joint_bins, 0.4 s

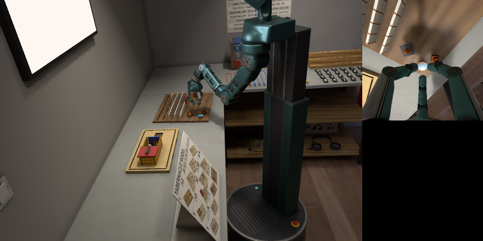R joints 83 32 91 30 -97 140, 194 -475 110, -1 4 -100, -86 52 3, 25, tips 0 -21 152, 18 10 152, -18 10 152. Torso joints 665. Base. Camera 957 1171 992, -31 -82 -48, -90 41 -11

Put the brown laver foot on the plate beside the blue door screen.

134 103 154 80 161 195 43 128 128 128 128 128 128 128 128 128 128 128 128 128
